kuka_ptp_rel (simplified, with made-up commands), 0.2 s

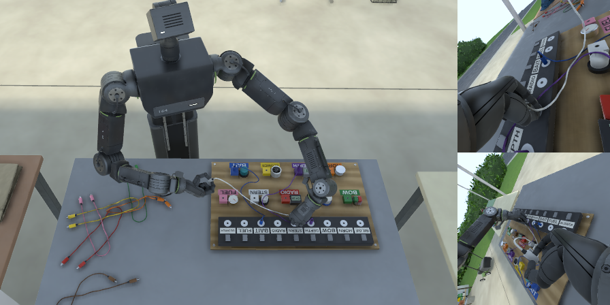R joints 14 20 -30 115 72 -67 71, 383 51 210, -46 88 -11, 75 33 -57, 3, tips 14 28 90, 15 48 91, 6 38 53, -8 36 47, -18 35 43. L joints 56 44 -69 47 114 -65 -81, 558 329 51, -7 -3 -100, -38 93 0, 0, tips 7 -31 103, 16 -38 103, 5 -38 53, -8 -36 47, -18 -35 43. Torso joints 811. Base. Camera 1162 -169 1436, -57 21 -79, 31 95 3

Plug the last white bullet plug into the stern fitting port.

R: PTP_REL {A1 -0.06, A2 0.03, A3 -0.01, A4 0.14, A5 -0.06, A6 0.01, A7 0.06}
R: GRIP(0.0)
L: PTP_REL {A1 -0.09, A2 1.31, A3 0.10, A4 1.80, A5 -0.01, A6 -0.04, A7 0.67}
L: SET_thumb({thumb_x -1.2, thumb_y 15.0, thumb_z 4.5})
L: SET_index({index_x -1.5, index_y -16.7, index_z 4.9})
L: SET_middle({middle_x -0.1, middle_y 1.0, middle_z 2.8})
L: SET_ring({ring_x 0.2, ring_y 1.4, ring_z 3.4})
L: SET_little({little_x 0.7, little_y 2.0, little_z 2.9})
SET_base({forward 0.0, left -0.1, turn_left -0.05})
